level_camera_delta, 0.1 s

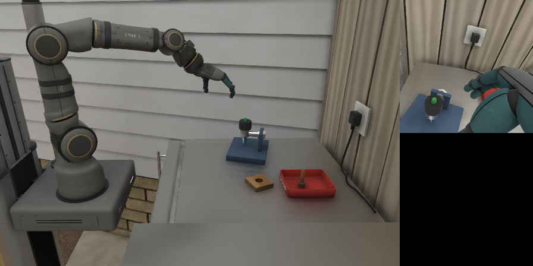R 56 266 955, 20 87 45, 91 0 -42, 74, tips 13 -4 104, 18 83 106, 3 83 106. Base. Camera 501, -1 39 92, 100 1 0

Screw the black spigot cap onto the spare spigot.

done
